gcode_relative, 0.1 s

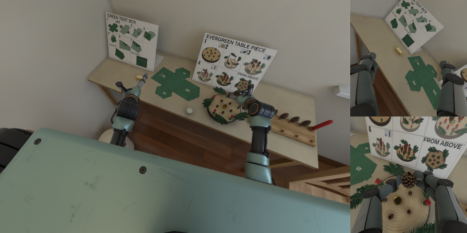R 641 -217 136, 79 21 -58, 26 -96 1, 24, tips 0 -21 145, 12 19 146, -12 22 147. L 514 330 211, 86 34 -38, 49 -73 47, 126, tips 0 75 145, 12 -74 147, -12 -74 147. Base. Camera 114 15 735, 45 11 -89, 24 -97 0

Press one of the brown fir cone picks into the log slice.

T1 G91 G1 X0.7 Y13.8 Z-1.9 A0.1 B-0.3 C3.0 S10.0
